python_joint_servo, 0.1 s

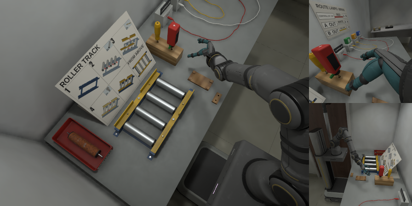R joints 25 38 -16 107 0 -26 78, 528 -353 160, 82 0 -58, 0 -100 0, 81, tips 12 -10 103, 19 89 104, 5 90 105. Torso joints 556. Base. Camera 404 176 813, 19 -30 -94, -84 -54 0
arm.servo_j([0.430, 0.657, -0.284, 1.869, 0.001, -0.450, 1.364])
arm.gripper.move(0.081)
arm.move_thumb(0.012, -0.010, 0.103)
arm.move_index(0.019, 0.089, 0.104)
arm.move_middle(0.005, 0.090, 0.105)
torso.move(0.556)
base.move(0.000, 0.000, 0.000)

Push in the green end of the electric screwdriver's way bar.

arm.gripper.move(0.080)
arm.move_index(0.018, 0.089, 0.105)
arm.move_middle(0.004, 0.090, 0.105)
